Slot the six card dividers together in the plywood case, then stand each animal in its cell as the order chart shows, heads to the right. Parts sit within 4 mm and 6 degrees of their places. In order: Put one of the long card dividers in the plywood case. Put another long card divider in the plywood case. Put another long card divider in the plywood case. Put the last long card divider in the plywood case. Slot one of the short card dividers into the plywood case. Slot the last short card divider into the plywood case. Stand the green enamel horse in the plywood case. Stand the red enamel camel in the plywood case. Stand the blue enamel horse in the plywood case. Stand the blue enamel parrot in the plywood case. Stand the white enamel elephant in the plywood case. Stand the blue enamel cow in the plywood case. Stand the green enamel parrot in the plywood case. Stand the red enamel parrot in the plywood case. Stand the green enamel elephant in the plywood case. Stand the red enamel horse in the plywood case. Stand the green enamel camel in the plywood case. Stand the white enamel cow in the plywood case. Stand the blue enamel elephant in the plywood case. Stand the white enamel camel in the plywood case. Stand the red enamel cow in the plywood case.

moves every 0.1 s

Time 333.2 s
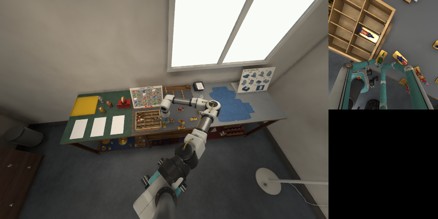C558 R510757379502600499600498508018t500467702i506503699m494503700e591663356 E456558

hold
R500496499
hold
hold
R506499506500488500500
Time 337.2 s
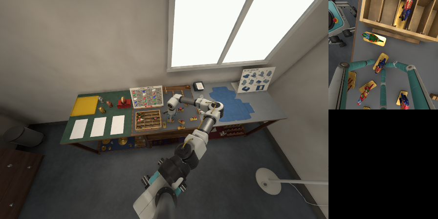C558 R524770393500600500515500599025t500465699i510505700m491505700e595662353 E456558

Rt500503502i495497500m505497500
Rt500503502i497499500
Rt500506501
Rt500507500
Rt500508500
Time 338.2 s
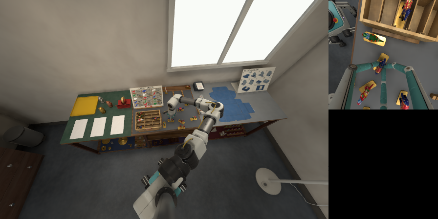C558 R524770393500600500515500599011t500480702i506505700m494505700e595662353 E456558

Ri499495498m502495498
R500497499i499493497m502493498
R500493499i499492498m503491498
R500486499i498491498m502490498
R500476498
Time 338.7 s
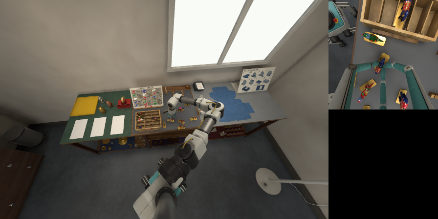C558 R525768393500600500515500599010t500478702i506501699m495502699e596661352 E456558

R499467498
R499463498
R500466499
R500477498
hold
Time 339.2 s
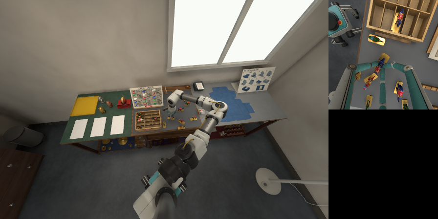C558 R524755393500600500515500599010t500478702i506501699m494501699e598658351 E456558

hold
hold
hold
R491487497500503500500
R481478495500506500500
R466476492499517500500
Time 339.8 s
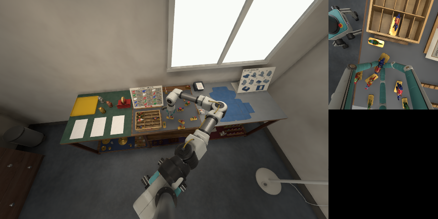C558 R521751393500600500520500598010t500478702i506501699m494501699e598658351 E456558

R457483489499529500500e476512518
R455490489498538500500e471513520
R459494490498542500500e474511517
R464497491498543500500e475511515
R466498491499543500500e477510513
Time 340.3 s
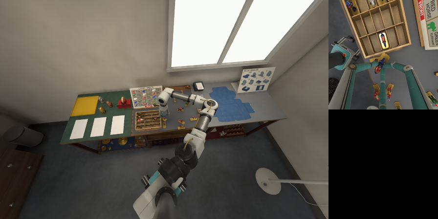C558 R503748388500600497570502572010t500478702i506501699m494501699e587663359 E456558

R466499492499543501500
R466499491499543501500
R466498491499543501500
R466498491499543501500
R466498491499544502500
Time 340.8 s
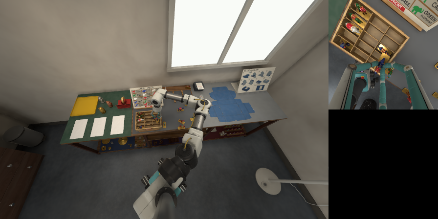C558 R488748385496600497599504515010t500478702i506501699m494501699e577668363 E456558

R467498491499544502500
R467498490500544502500
R466498490500543502500
R466498490500543502500e478506507
R466498491500543502500e476505507
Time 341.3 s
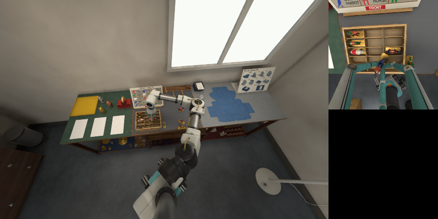C558 R473748382492600500588507452010t500478702i506501699m494501699e568671367 E456558

R466498491500544502500
R466499490501544502500
R465499490501543502500
R464499490501543502500
R458501489501542501500
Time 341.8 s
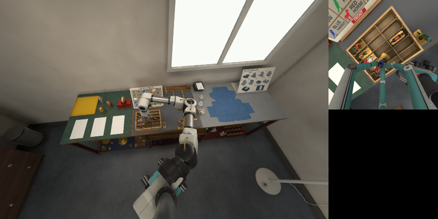C558 R458748379492599506541509409010t500478702i506501699m494501699e555675369 E456558

R454504487501539501500
R457510488501528501500
R468515491501516501500
R483513495
hold
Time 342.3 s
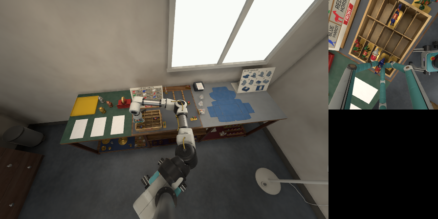C558 R445754375493599509510510401010t500478702i506501699m494501699e539680370 E456558

R499501499501501500500
hold
R500498498500500500500
R500499498
R500502498
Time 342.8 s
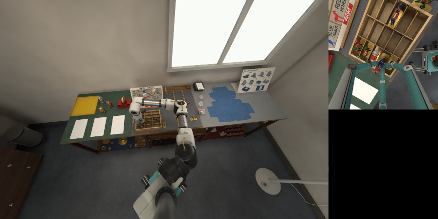C558 R444754375493599509510510401010t500478702i506501699m494501699e538681370 E456558

R500508497501500500500
R499516497
R499523497
R500528498
R500528499
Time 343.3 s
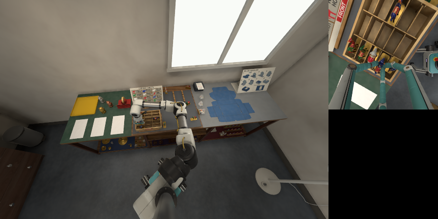C558 R444763375494599510510511401010t500478702i506501699m494501699e538684369 E456558

R500524499
R500517499501500501500
R500509499
hold
hold
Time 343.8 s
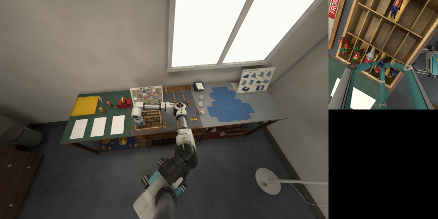C558 R444769375493599511510511401010t500478702i506501699m494501699e538687368 E456558

hold
R500499498t500507499i500502501m500502501
R500500498t500502499i500501500m500501500
R500499498t500499500
R499496497t500498500i501499499m499498499
R499493497t500497500i502500500m498499500
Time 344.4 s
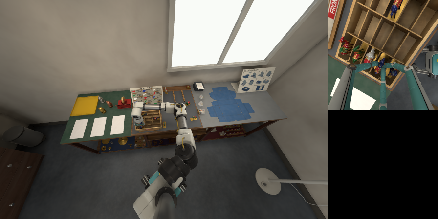C558 R444769375493599511510511401011t500477702i506502699m494503699e538687368 E456558

R500488497t500497500i503501500m497500500
R507479498500502500500t500496499i507504500m493504500
R517472499499506499500t500494498i512508500m487509500e516485505
R533471501499520499500t500493498i516510500m485510500
R545476502498534498500t500497498m489508500
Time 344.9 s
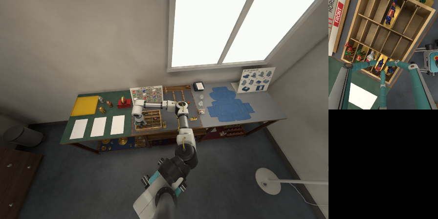C558 R449761375494599511501511401035t500469700i518509699m481510699e542682369 E456558

R552485502497544498500t500502499i506504500
R554491502496549498500
R553496502496551499500t500503500i500501501
R553497503496551499500
R553498503496551499500
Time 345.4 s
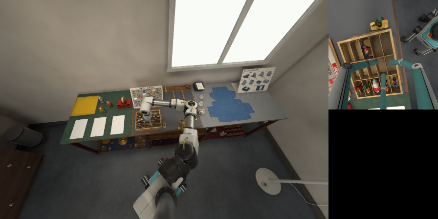C558 R472757376502600507436507423043t500472699i525514700m476514699e560679368 E456558

R553498503496551500500
R555499503497551501500
R556499503497548501500
R551498502498536501500
R542498501498523500500
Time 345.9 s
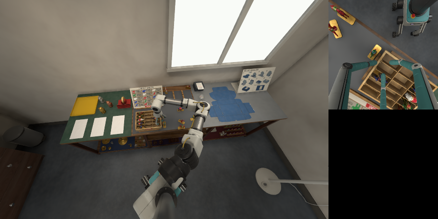C558 R496757378503600500401503484043t500472699i525514700m476514699e580673361 E456558

R526499500499511500500
R512499500
hold
hold
hold
Rt500491500i495497500m504497501
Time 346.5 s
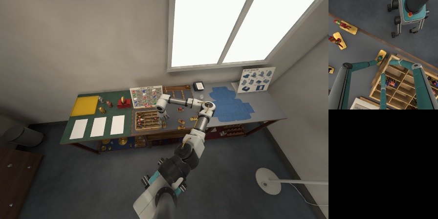C558 R502757378503600499400503494043t500472699i525514700m476514699e585669359 E456558

hold
Rt500491500i494497500m505497501
Rt500491500i494497500m506497500
Ri494497500m507497500
Rt500495500i494496500m507496499
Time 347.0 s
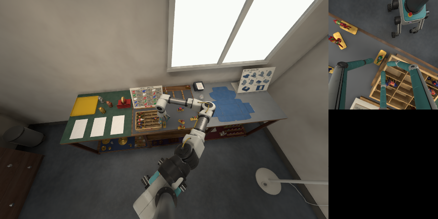C558 R502757378503600499400503493040t500457700i516509700m484509700e585670359 E456558

hold
Ri497498500
hold
hold
R501511498
R502523498
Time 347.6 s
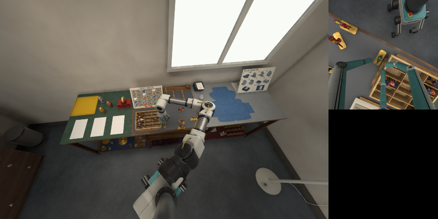C558 R502757378503600499400503493034t500456700i511506700m488507699e585670359 E456558

R502531498
R502531499
R503524498
R503516498
R503507498
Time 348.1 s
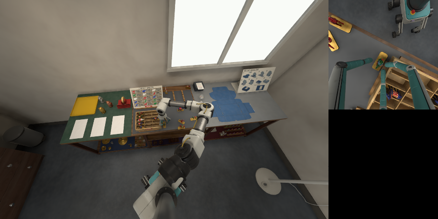C558 R503769378503600498400503493034t500456700i511506700m488507699e584673359 E456558

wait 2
R500499499
hold
Rt500509500i494497500m505497500
Rt500503502
Rt500503502m505497500
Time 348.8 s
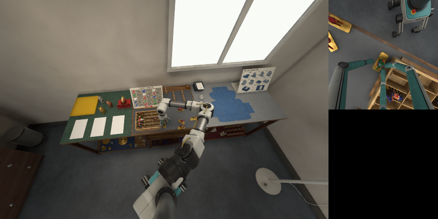C558 R504770378503600499400503493025t500461700i507504700m492505699e585673358 E456558

Rt500504502
Rt500507501
Rt500508500
Rt500508500
Rt500508500
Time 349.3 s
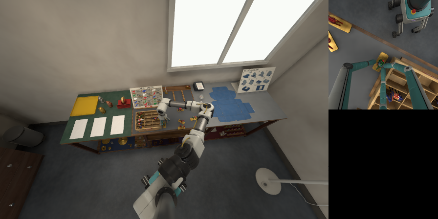C558 R504770378503600498400503493017t500469702i506503700m494503699e585673358 E456558

Rt500508500
Rt500508499
Rt500510498
Ri499499499m501499500
Ri499498498m502498500
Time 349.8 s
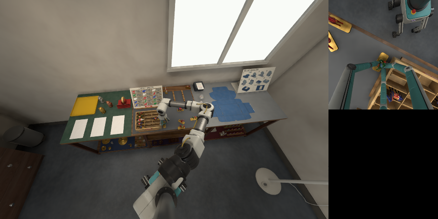C558 R504770378503600498400503493012t500478701i506505700m494505700e585673358 E456558

Ri498497497m503495499
R500498499i498495498m504493499
R500493498i496494498m504491498
R500486498i495494498m503490497e502492500
R500476498
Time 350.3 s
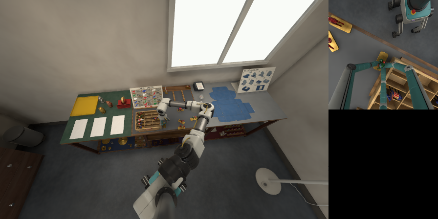C558 R504769378503600498400503493011t500477702i507502699m495503700e585672358 E456558

R500467499
R500464499
R500467499
R500477499
hold
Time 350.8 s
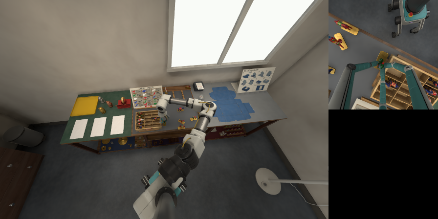C558 R504756378503600499400503493011t500477702i506502699m494502700e587668358 E456558

hold
hold
hold
R492487498501496500500
R484477498502490501500
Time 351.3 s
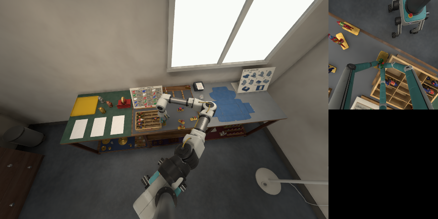C558 R502754378503600499400503491011t500477702i506502699m494502700e586668358 E456558

R476475497504480502500
R473481497506471503500
R472489497506464505500
R473493497506462506500
R474496497505461507500
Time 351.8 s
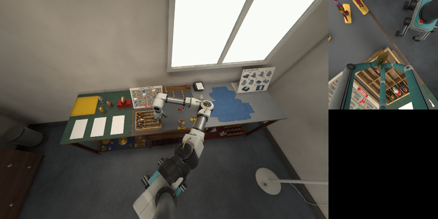C558 R491748378495600506415499448011t500477702i506502699m494502700e582669361 E456558

R474497498505461507500
R475498498504461508500
R475498499503462508500
R475499499502462509500
R474499500501461509500e496502502
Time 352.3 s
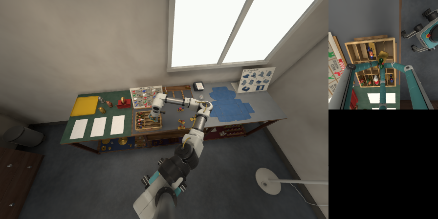C558 R479748378480598503458494409011t500477702i506502699m494502700e581671361 E456558

R473501501500461509500
R471503501500463509500
R472511500499470507500
R475516499499480505500
R484514499500489503500
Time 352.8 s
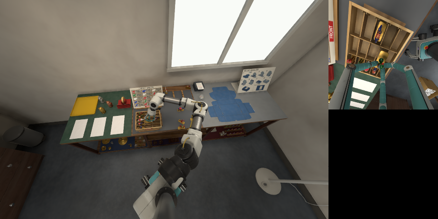C558 R467751377471595490503491400011t500477702i506502699m494502699e574675363 E456558

hold
hold
hold
hold
R500503499500500501500
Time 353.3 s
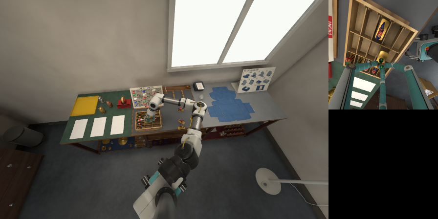C558 R466753377470595490505491401011t500477702i506502699m494502699e573676363 E456558

R500508499500501502500
R501516498500501503500
R501523498501501504500
R501528498
R500529499
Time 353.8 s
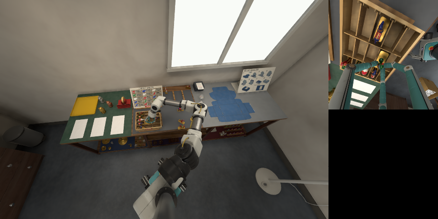C558 R466762377466594491505492400011t500477702i506502699m494502699e575678362 E456558

R500524498
R500517498
R500508499
hold
hold
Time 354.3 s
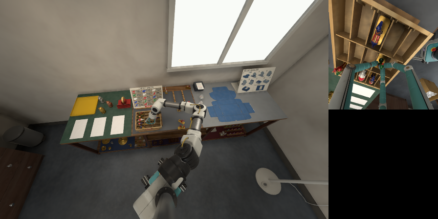C558 R466768377466594491505492400011t500477702i506502699m494502699e574681362 E456558

hold
R500499498t500505499i500501500m500501500
Rt500502500
R500498498t500499500
R500496498t500498500i501500500m499499500
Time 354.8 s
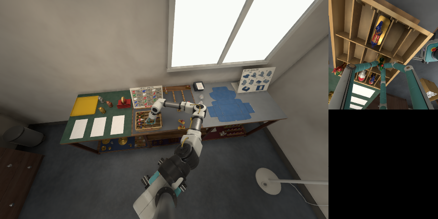C558 R466768377466594491505492400013t500476702i506503699m493504700e574681362 E456558

R500493498t500497500i502500500m498499500
R501489499t500497500i503501500m497500500
R504478499t500496499i507504500m494504500
R510470500t500493499i513508500m487509500
R530470501500503498500t500493498i515510500m485510499
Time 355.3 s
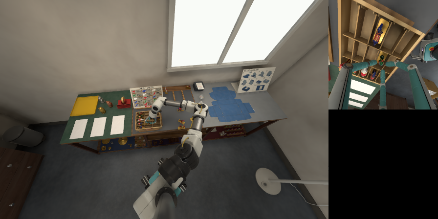C558 R468760378466594491504492400033t500469701i517508699m483509700e576678361 E456558

R552479501500507496500t500497499m489508500
R568488502501512493500t500502499i505504500
R574493502501516491500t500504499
R575496502501518489500t500504500
R574498502500519488500t500502500
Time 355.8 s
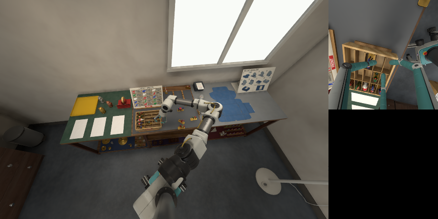C558 R497757380476597499483494402044t500471700i525514699m476514700e594664354 E456558

R574498502500519488500
R574498503499520488500
R575498503499520488500
R575498504498519488500
R574498504498517490500e519472476
